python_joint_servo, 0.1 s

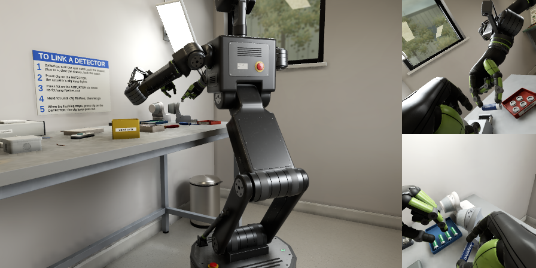R joints 86 10 -97 115 26 -74 145, 432 160 1006, 15 70 -70, 98 -20 1, 20, tips 15 22 124, 15 70 125, 7 44 67, -10 42 60, -22 40 54. L joints 35 50 -15 94 117 -80 -51, 453 223 1031, 1 -53 -85, -23 82 -52, 12, tips 15 -28 124, 15 -66 125, 7 -43 74, -10 -40 66, -22 -39 59. Torso joints 428. Base. Camera -1177 633 988, 93 -34 -12, -34 -94 -1
right.servo_j([1.498, 0.172, -1.692, 2.002, 0.462, -1.283, 2.524])
right.gripper.move(0.020)
right.move_thumb(0.015, 0.022, 0.124)
right.move_index(0.015, 0.070, 0.125)
right.move_middle(0.007, 0.044, 0.067)
right.move_ring(-0.010, 0.042, 0.060)
right.move_little(-0.022, 0.040, 0.054)
left.servo_j([0.605, 0.879, -0.255, 1.639, 2.044, -1.400, -0.885])
left.gripper.move(0.012)
left.move_thumb(0.015, -0.028, 0.124)
left.move_index(0.015, -0.066, 0.125)
left.move_middle(0.007, -0.043, 0.074)
left.move_ring(-0.010, -0.040, 0.066)
left.move_little(-0.022, -0.039, 0.059)
torso.move(0.428)
base.move(0.000, 0.000, 0.000)

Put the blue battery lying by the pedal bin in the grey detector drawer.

right.servo_j([1.458, 0.328, -1.738, 2.030, 0.395, -1.174, 2.502])
right.gripper.move(0.005)
right.move_thumb(0.015, 0.027, 0.124)
right.move_index(0.015, 0.066, 0.124)
right.move_middle(0.007, 0.044, 0.066)
right.move_little(-0.021, 0.040, 0.054)
left.servo_j([0.738, 0.926, -0.396, 1.781, 1.805, -1.335, -0.590])
left.move_thumb(0.016, -0.027, 0.124)
left.move_index(0.016, -0.065, 0.125)
left.move_middle(0.007, -0.044, 0.074)
left.move_ring(-0.010, -0.040, 0.065)
left.move_little(-0.021, -0.039, 0.059)
